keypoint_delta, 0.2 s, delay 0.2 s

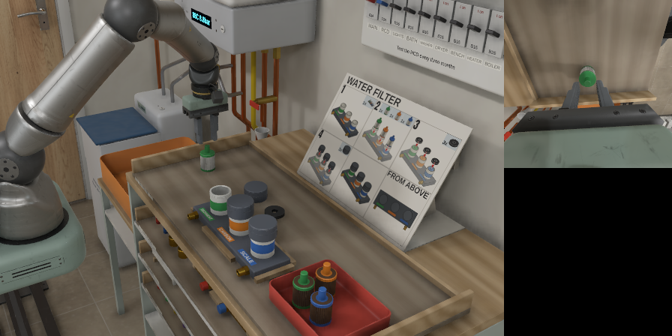R -121 642 1385, 0 100 0, -86 0 -51, 32. Camera 752, 0 47 88, 100 0 0

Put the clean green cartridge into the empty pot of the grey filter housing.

R499529504501500499501500499
